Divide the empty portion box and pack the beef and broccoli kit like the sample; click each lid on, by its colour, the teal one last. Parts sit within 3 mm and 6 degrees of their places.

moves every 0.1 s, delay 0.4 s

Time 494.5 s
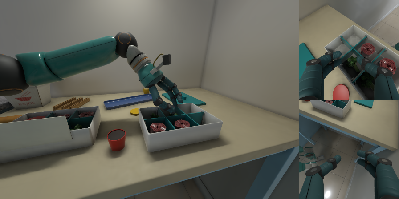C521 R587522260472577558579485559039t500471646i512527646m488528647e612473153 L515530329563574477451515414037t500527645i512473646m488473646e412505314 E532520

L498499502500495502500t500518500i500482500m500482500
L496500503499492503500
L495500504499489504500
L495500504499488505500
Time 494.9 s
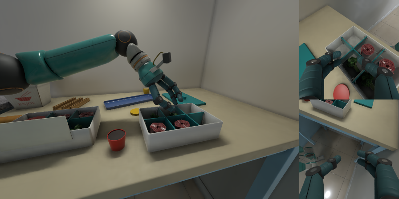C521 R587522260472577558579485559039t500471646i512527646m488528647e612473153 L515529329563574477451515414042t500530645i512471646m488471646e412504314 E532520

L496500504499488505500
L496500504499489504500
L496500505499489504500
L495500505499488505500
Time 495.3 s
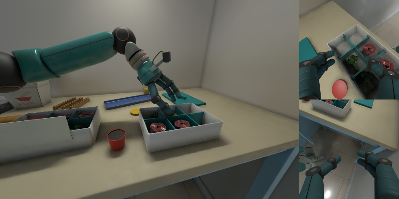C521 R587522260472577558579485559039t500471646i512527646m488528647e612473152 L513529330561577485463512408074t500546645i512455646m488455646e410502315 E532520

L495499504499488505500
L496500504499489505500
L496500504499489504500
L496500505499489504500
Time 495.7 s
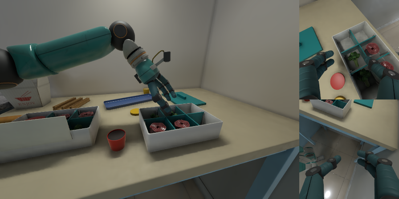C521 R587522260472577558579485559039t500471646i512527646m488528647e612473152 L511529332558581494478509403075t500547645i512455646m488455646e409500315 E532520

L495500505499489504500
L496500504499489505500
L496500504499489505500
L497500504499489504500
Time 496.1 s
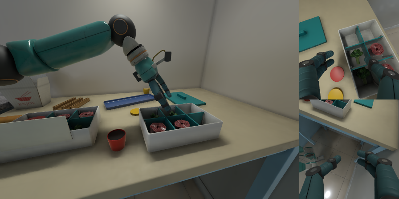C521 R587522260472577558579485559039t500471646i512527646m488528647e612473153 L509529334553585502494506400075t500547645i512455646m488455646e409499316 E532520

L496500504499489504500
L496500504499490504500
L496500504499490504500
L497500504499490504500
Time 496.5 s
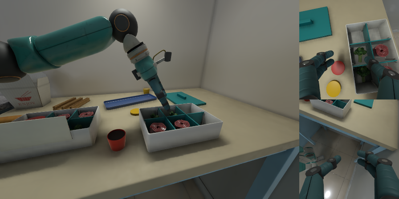C521 R587522260472577558579485559039t500471646i512527646m488528647e612473153 L507529337546588509511505401075t500547645i512455646m488455646e411497317 E532520

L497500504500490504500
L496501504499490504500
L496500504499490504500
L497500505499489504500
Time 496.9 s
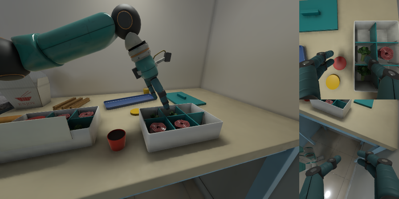C521 R587522260472577558579485559039t500471646i512527646m488528647e612473153 L506529338539591515526505403075t500547645i512455646m488455646e413496318 E532520

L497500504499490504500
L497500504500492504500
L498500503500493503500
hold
